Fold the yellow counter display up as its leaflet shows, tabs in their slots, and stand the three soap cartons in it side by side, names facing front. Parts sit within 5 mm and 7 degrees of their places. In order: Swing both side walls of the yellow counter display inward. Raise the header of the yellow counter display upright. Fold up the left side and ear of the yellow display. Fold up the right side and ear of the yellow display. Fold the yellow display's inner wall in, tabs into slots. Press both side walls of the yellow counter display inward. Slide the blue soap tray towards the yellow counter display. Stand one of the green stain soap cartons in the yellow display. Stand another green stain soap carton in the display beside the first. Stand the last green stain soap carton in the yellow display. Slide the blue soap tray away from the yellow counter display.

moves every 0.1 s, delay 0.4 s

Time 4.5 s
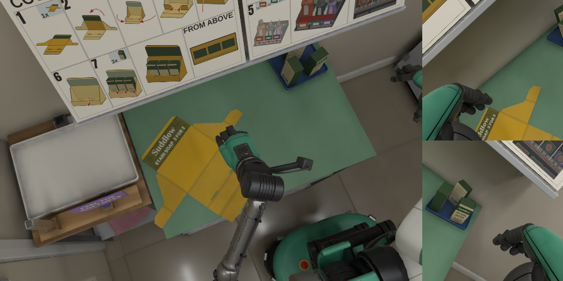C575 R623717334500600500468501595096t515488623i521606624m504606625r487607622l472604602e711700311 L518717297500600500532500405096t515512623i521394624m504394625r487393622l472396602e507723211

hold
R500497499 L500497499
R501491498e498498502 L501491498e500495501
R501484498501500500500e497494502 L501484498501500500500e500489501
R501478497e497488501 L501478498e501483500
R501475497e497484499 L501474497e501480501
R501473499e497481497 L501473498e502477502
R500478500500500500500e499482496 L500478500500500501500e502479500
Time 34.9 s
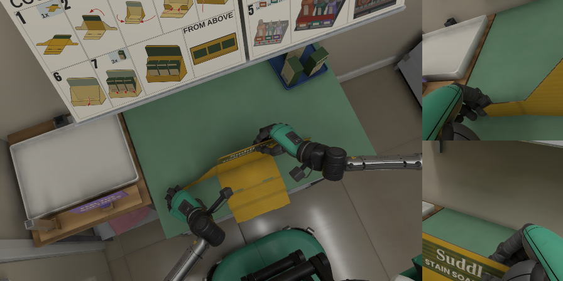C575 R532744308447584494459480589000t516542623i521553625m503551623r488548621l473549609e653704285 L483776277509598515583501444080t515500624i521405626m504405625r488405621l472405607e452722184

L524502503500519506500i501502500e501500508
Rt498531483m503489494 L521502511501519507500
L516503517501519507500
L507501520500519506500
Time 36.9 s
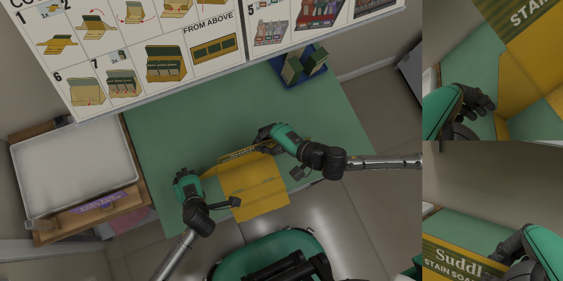C575 R532744309447584494459481589000t516542623i522553625m505551624r488548621l473549609e653703285 L486773284500600500534500406079t515500624i521406625m504405625r488405621l472405607e449715188

L528500479501500501500
Rt496530483i497476487 L533501486502500501500
L536501493503500501500i500502500
L536501503503500501500e513518521
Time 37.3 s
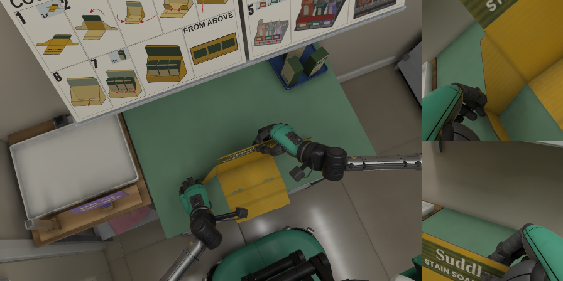C575 R532744308447584494459480589000t516542623i522553625m506551624r488548621l473549609e653703285 L492776276500600501534501406080t515500624i521405625m504405625r488405621l472405607e449715184

L534502510503500501500e515518526
L530501518505501502500
L525501523508501503500
L516499527510500504500
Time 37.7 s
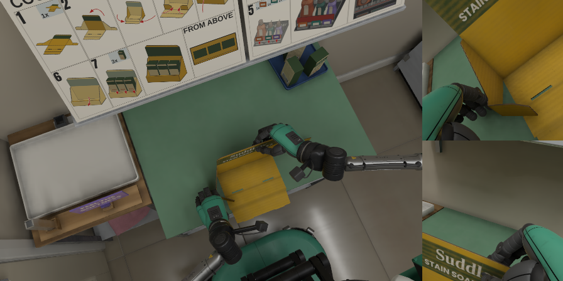C575 R532744308447584494459480589000t516542623i522553625m506551624r488548621l473549609e653703285 L504776270498600504534504406080t515500624i521405625m504405625r488405621l472405607e452720185

L507499526510500504500
L501499517507500503500
L500500507i500498500
hold
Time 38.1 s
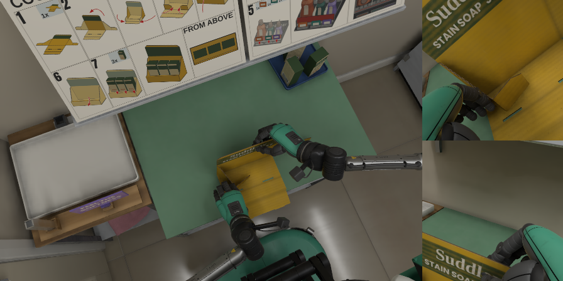C575 R532744308447584494459481589000t516542623i522553625m506551624r488548621l473549609e653703285 L516776276496599511534512407079t515500624i521407625m504405625r488405621l472405607e458728196

Li500498500
Li500498500
L499500501i501497500
hold
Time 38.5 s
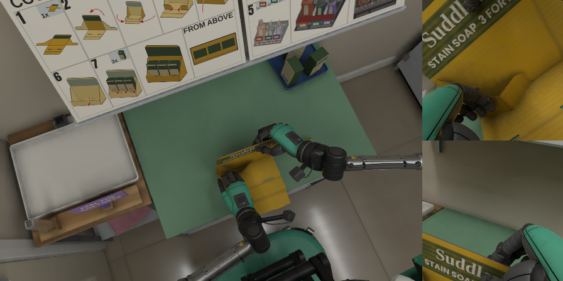C575 R532744308447584494459480589000t516542623i522553625m506551624r488548621l473549609e653703285 L518776284492598520533522408078t515500624i521408625m504406626r488405621l472405607e462730199

L498500502
hold
Rt496530484r501493496
hold
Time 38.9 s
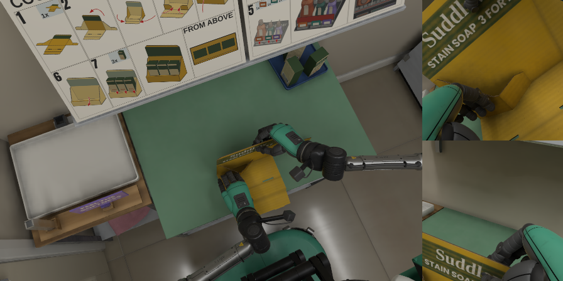C575 R532744308447584494459480589000t516542623i522553625m506551624r488548621l473549609e653703285 L518776284492597521533522408079t515500624i521407626m504406625r488405621l472405607e462730199

hold
L498500490494500497500t500494500i499503500m500505500r500506500l500505502
L494499479488500495500t500489500i499509500m500511500r500512500l500510502
L485498476484500494500t500488500i500511500m500512500r500513500l500511502e485484488
L477496479484500494500t500489500i500510500m500512500r500512500l500511500e482479487
